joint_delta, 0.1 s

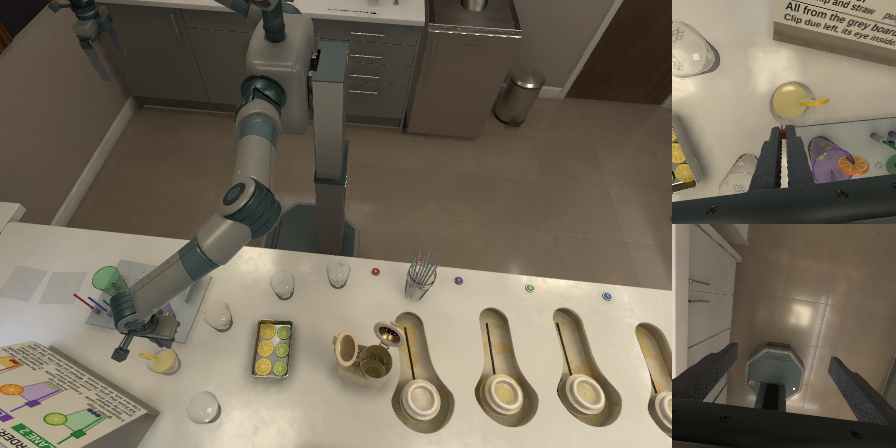R joints 112 12 -90 79 -70 98 -112, 621 1 396, 0 0 -100, 0 -100 0, 128. L joints 42 113 -75 85 115 -59 -124, 251 831 147, 7 -1 -100, 100 -3 7, 8. Torso joints 845. Base. Camera -222 1100 1202, 4 -55 -83, -100 -9 1

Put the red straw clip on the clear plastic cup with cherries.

R500500500499500500499500 L520492464448526505445497 B500500500
